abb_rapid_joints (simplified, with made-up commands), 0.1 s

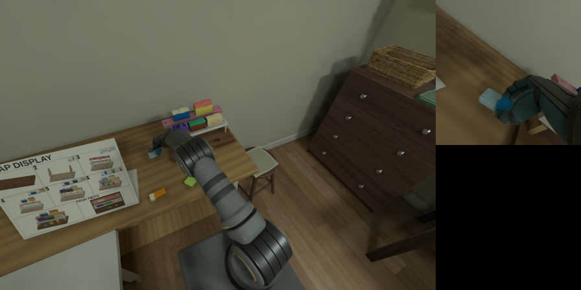R joints -15 64 -9 64 63 17 -42, 677 162 35, 4 27 -96, 99 10 7, 27, tips 13 19 104, 19 59 105, 5 59 105. Torso joints 584. Base. Camera 12 127 735, 61 -28 -74, -41 -91 0
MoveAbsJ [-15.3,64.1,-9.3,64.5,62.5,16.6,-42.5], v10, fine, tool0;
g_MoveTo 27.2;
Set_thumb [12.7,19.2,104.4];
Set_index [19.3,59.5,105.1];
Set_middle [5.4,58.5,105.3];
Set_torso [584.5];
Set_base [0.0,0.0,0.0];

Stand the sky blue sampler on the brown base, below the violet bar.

MoveAbsJ [-16.7,60.5,-7.7,69.3,59.2,9.7,-51.4], v200, fine, tool0;
g_MoveTo 11.8;
Set_thumb [12.9,32.3,101.4];
Set_index [18.8,54.2,103.9];
Set_middle [5.1,49.8,102.7];
Set_base [-0.1,0.0,0.0];
